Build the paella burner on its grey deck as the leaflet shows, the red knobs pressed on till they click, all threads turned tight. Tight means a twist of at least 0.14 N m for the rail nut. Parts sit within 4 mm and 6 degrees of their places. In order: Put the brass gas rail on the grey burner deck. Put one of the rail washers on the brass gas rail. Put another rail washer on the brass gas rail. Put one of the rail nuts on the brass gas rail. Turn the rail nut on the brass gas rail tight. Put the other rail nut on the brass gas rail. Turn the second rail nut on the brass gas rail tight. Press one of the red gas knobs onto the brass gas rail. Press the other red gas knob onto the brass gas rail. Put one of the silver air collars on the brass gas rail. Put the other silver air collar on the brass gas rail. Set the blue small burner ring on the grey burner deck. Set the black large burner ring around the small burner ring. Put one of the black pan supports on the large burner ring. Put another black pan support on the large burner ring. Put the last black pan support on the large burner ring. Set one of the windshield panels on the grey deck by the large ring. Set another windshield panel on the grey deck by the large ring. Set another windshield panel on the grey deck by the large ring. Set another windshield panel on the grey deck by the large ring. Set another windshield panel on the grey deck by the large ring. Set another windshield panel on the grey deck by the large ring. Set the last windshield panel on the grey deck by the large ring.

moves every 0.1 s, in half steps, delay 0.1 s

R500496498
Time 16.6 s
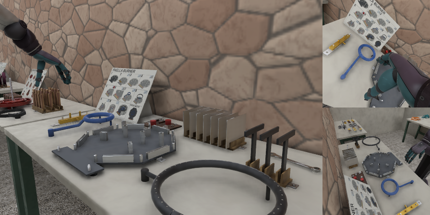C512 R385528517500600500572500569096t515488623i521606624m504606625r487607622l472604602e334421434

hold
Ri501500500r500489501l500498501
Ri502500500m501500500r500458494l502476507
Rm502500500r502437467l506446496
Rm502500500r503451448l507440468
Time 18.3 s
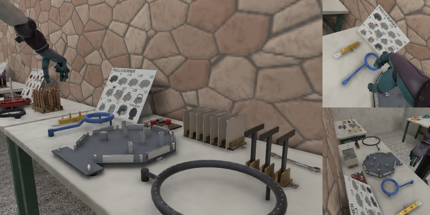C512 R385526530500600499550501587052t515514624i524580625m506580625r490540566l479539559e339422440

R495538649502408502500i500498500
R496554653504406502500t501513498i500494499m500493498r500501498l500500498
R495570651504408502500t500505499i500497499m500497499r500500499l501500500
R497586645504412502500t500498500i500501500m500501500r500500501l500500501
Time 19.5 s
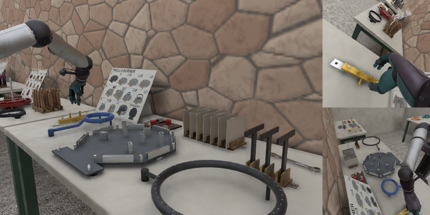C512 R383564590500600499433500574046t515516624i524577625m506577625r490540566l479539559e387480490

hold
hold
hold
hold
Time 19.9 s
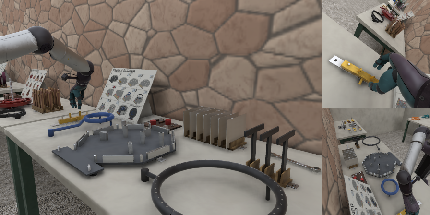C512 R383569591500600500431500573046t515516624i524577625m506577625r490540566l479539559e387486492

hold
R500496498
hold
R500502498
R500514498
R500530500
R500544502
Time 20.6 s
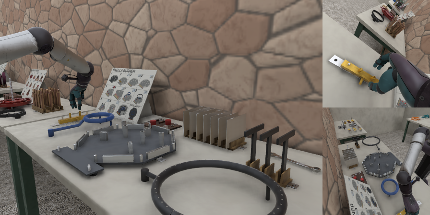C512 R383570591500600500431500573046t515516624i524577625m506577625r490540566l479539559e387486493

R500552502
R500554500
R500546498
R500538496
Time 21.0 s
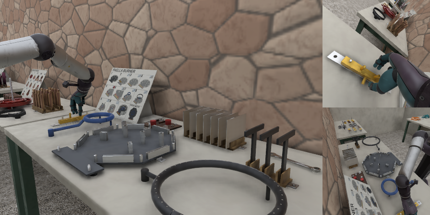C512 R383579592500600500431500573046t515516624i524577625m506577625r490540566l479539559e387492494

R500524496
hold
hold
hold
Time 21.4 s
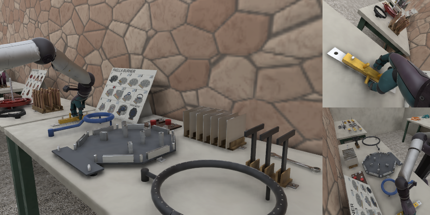C512 R383583592500600500431500573046t515516624i524577625m506577625r490540566l479539559e387495495

hold
hold
hold
R500492496
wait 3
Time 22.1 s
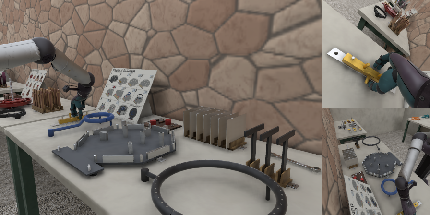C512 R382583592500600500431500573046t515516624i524577625m506577625r490540566l479539559e387495495

hold
Rt500511500i500490500m500490500
Rt500513500i500488500m500489500
R500496496t500512500i500488500m500488500
Rt500501500i500499500m500499500
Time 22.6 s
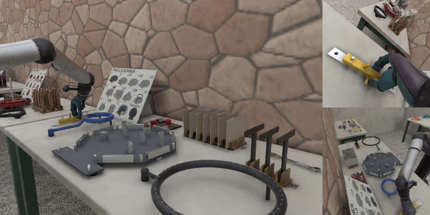C512 R382583592500600500431500573026t515527624i524567625m506568625r490540566l479539559e387495495

Rt501508498i499496499m500497499r500500498l500500499
R502496496t502518494i499491497m500492496r500500497l501500497
Rt502525491i498487496m500488495r500500497
Rr500500497l501501497
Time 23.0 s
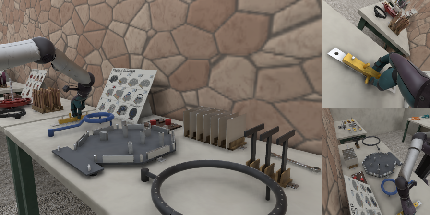C512 R383583591500600500431500573019t516531623i524565625m506565624r490540564l479539557e387495495

R500486498t502523491i498486495m499487495r500500497
R500470498t502523491r500500497l500500498
R499454494r500500497l500500498
R496444484t502524491i499486496l500500498
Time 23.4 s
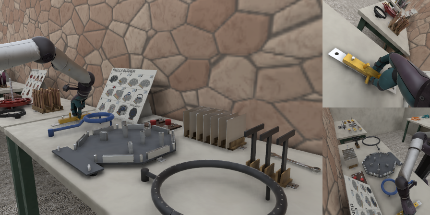C512 R383581591500600500431500573019t515531623i523565625m506565624r490540560l479540555e387494495

R488446463m500488496r500501497l500501498
R479446432
R470450403
R464452385m499488495r499501499l500501499
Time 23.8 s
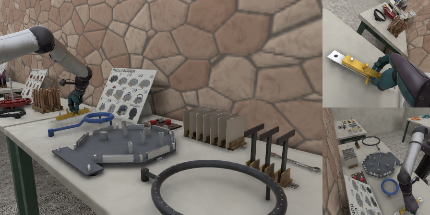C512 R381574586500600500431500573019t515531624i524564625m507565625r491541557l479541552e389485490

R464460389
R473474414
R482486444r500502499
R491494469
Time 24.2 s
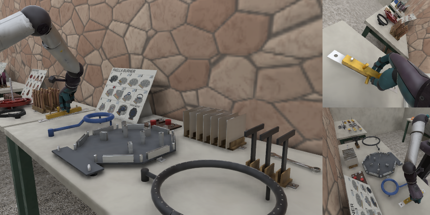C512 R376569570500600501431500573018t515531624i524564625m506565625r490542556l478542551e393471478

hold
hold
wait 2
R502490498
R502482498e502492500
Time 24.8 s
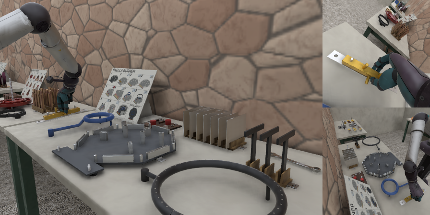C512 R375569567500600500431500573018t515531624i524564625m506565625r490543556l478542551e394469475

R500470498e502478500
R500454498e502462500
R500438498e500448500
R500424496e498436498
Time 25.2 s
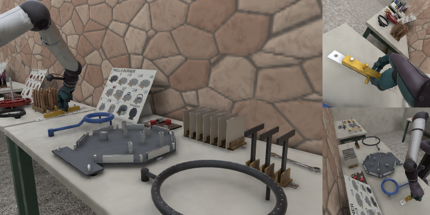C512 R375566568500600500431500573018t515531624i524564625m506565625r490543556l478542551e394466475

R500422496e498434498
R500426496t503524491e498436498
R500434498e500442500
R500436498e500444502
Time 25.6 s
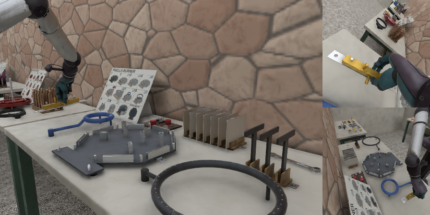C512 R375555567500600500431500573018t515531624i524564625m506565625r490543556l478542551e394456475

R500436498e500444502
R500436496e500444502
R500436496e500442500
R500436496e500442500
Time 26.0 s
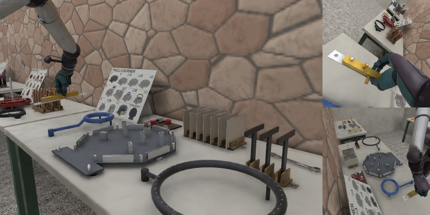C512 R375546568500600500431500573018t516531624i524564625m506565625r490543556l478542551e394447475

R500438498e500444502
R500436498e500442502
R500438498e500444502
R500446496e502450504
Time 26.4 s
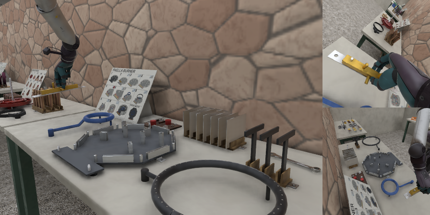C512 R375537568500600500431500573018t516531624i524564625m506565625r490543556l478542551e394438475

R500462496e502466504
hold
hold
hold
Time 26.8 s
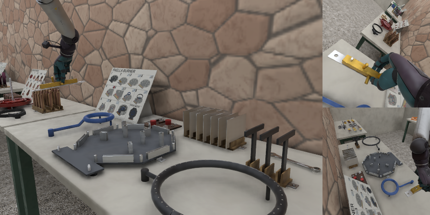C512 R375531568500600500431500573018t516531624i524564625m506565625r490543556l478542551e394431475

hold
R501478494500502500500
R505470485500506500500
R513476467500512500500
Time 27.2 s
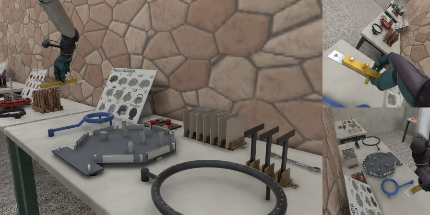C512 R375530567500600500432500573018t516531624i524564625m506565625r490543556l478542551e394431475

R522494441500522500500
R539514410500534500500
R550528382500544502500
R558536363500550502500
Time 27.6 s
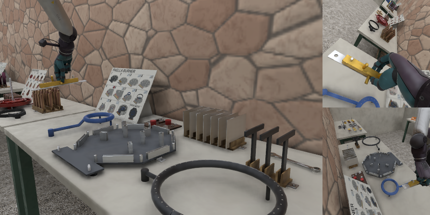C512 R379530558500600500441500581018t516531624i524564625m506565625r490543556l478542551e395426469

R559540353500554500500
R561542351500556500500
R561544349498556500500
R561544349498556500500
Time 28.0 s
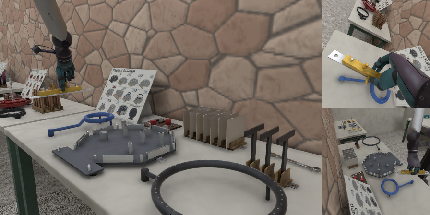C512 R389537536500600501467499595018t516531624i524564625m506564625r490543556l478542551e400421452

R561544349498556500500
R561544349500556500500
R561542351500556500500
R561542351500556500500
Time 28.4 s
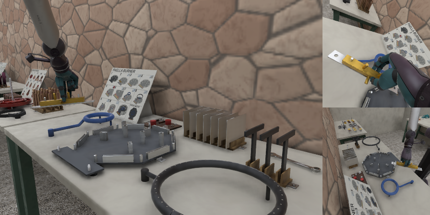C512 R399545513500600500498500600019t516531624i524564625m506564625r490543556l478542551e405422434

R559542351498556500500
R559544351498556500500
R559544351500556500500e494550362
R559544351500558500500
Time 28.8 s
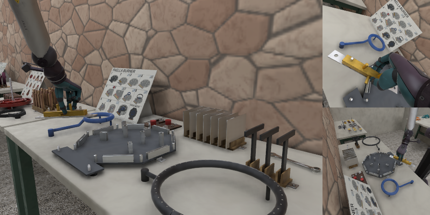C512 R409553490500600500528500596018t516531624i524564625m506564625r490543556l478542551e407428414

R561544351500558500500
R559544353500556500500
R558544357500554500500
R550544376498546500500
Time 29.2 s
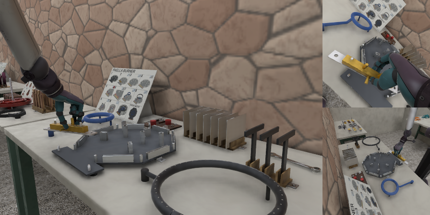C512 R419560466500600501556500583018t516531624i524564625m506564625r490543556l478542551e404436392

R538544402498538500500
R523546435498526500500t504524491i497486495e485554449
R511544467e494556464
R505532485e498544476
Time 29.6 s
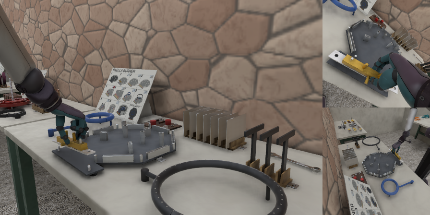C512 R425568451500600500572500570018t516531624i523564625m506564625r490543556l478542551e400444380

Re501524492
Re500508496
Re500500500
Re500500502
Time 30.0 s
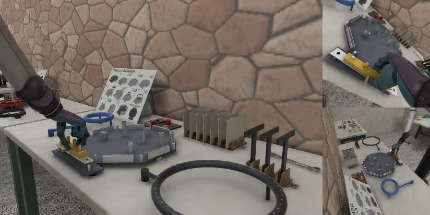C512 R426572450500600500573501569018t517531624i523564625m506564624r490543556l478542551e399449377

R496494500502500500500e500496504
Rt501524491m499490496
hold
hold
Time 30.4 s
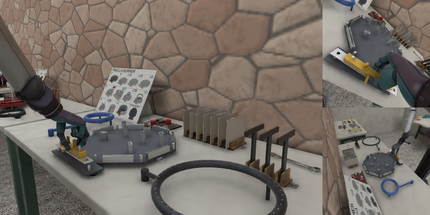C512 R425572450500600500573500569018t517531624i523564625m506564624r490543556l478542551e399449377

hold
R498496500502498500500
R498496500502496502500
R498498500504496502500
R498498500504494504500
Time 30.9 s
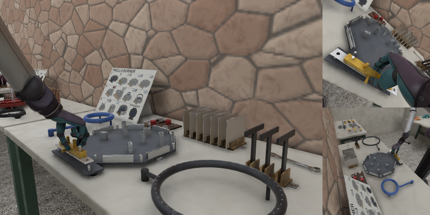C512 R425572450499600501572500569018t516531624i523564625m505564624r490543556l478542551e399450377

R498498500504494504500
R498498500504494504500
R498498498504494504500
R498498498t501524491
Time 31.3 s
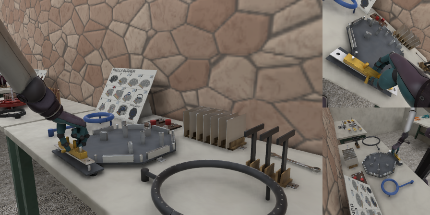C512 R425573451498600503570500571018t516531624i523564625m505564624r490543556l478542551e398451375

R498500500502496502500
R498502500502498502500
R498504500
R498506500
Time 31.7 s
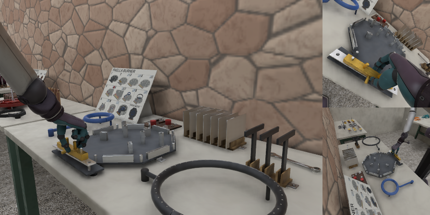C512 R425574451496600504568499573018t516531624i523564625m505564625r490543556l478542551e398452374

R496506500
R496508500
R496508500
R498508500
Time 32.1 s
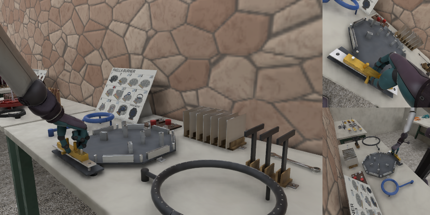C512 R425574451496600505568499573018t515531624i523564625m505564624r490543556l478542551e398453374

Rt500524491
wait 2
R498502502
R498498502
R498498504
R496498504
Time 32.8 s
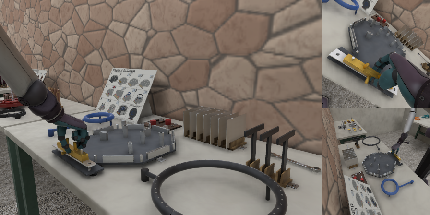C512 R425574451496600505568499573018t515531624i523564625m505564624r490543556l478542551e398453374

R494498503
R492498499
R494498497
R495498494
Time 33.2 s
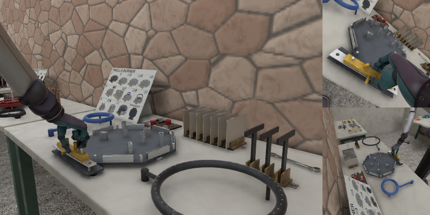C512 R425574451496600505569499573018t515531624i523564625m505564624r490543556l478542551e398453374

R499498494
R504498496
R506498499
R506496503
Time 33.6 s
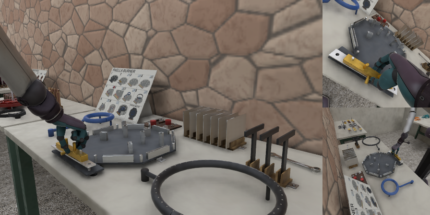C512 R425575450496600505568499573018t515531624i523564625m505564624r490543556l478542551e397453373

R505494506
R499494508
R494494505
R490494503
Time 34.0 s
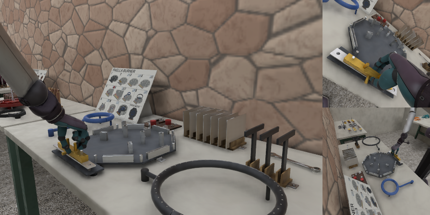C512 R425575451495600505569500573018t515531624i523564625m505564624r490543556l478542551e398453374

R490494497
R493494493
R497494490
R503494492
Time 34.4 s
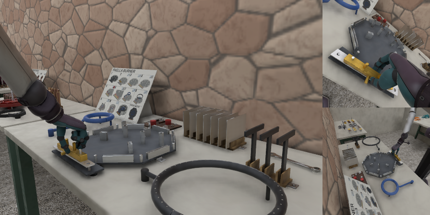C512 R424575451496600505569499573018t515531624i523564625m505564624r490543556l478542551e398453374

R508494495
R510494501
R509494505t498524490i499486495
R507494505
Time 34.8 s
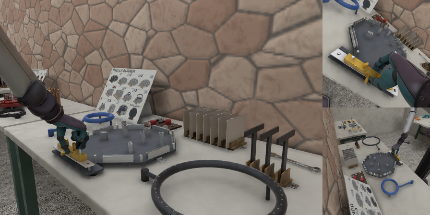C512 R425575450495600505568499573018t516531624i523564625m505564624r490543556l478542551e398453374

R500494502
R496496498
R494500497
R496504496
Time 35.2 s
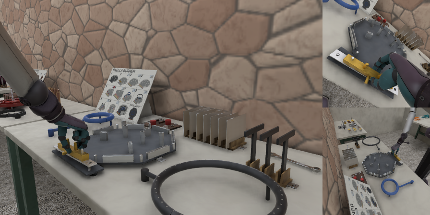C512 R425575451496600505568499573018t515531623i523564625m505564624r490543556l478542551e398453374

R496512496
R498516498
R498514500
R498512500
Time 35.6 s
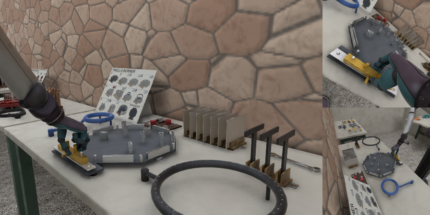C512 R425577451496600505569499573018t515531623i523564625m505564625r490543556l478542551e398455374

R498506500
hold
hold
hold
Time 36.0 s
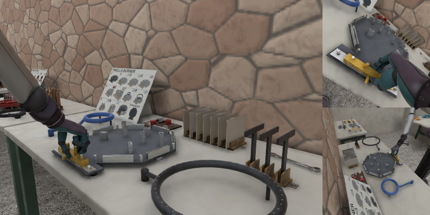C512 R425579451496600505569499573019t515531623i523564625m505564624r490543556l478542551e399457374

R498500500t499512496i500493498m500495498
Rt500499500i500499500m500499500
Rt500498500i500502500m500502500
Rt500496500i500504500m500504500
Rt499490500i500511500m500511500r500499502l500499502
Rt500488501i500512500m500512501r500498505l500499504
Ri500507500m501508501r500499504l500499503
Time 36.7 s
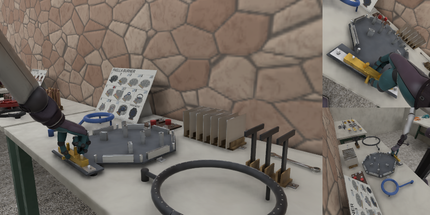C512 R425579451496600505568499573030t515525624i523570625m505570625r490543556l478541552e399458374

Rt500496500r500497504l501498503
Rt500499500r500498504l501498503
hold
R498486500r500500502l500500502
